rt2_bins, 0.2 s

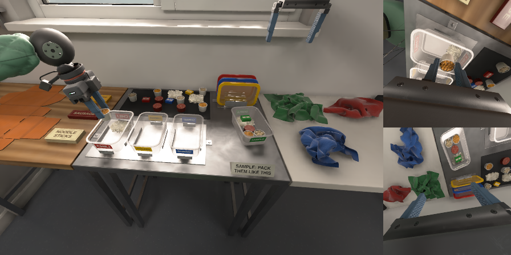R 710 -243 1139, 0 0 -100, 0 100 0, 110. L 563 350 936, 4 -22 -97, 99 16 1, 37. Head 5 42. Camera 143 8 1268, 73 6 -68, 8 -100 0

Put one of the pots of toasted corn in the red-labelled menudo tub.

0 128 128 128 128 128 128 0 99 129 121 127 127 105 174 128 128
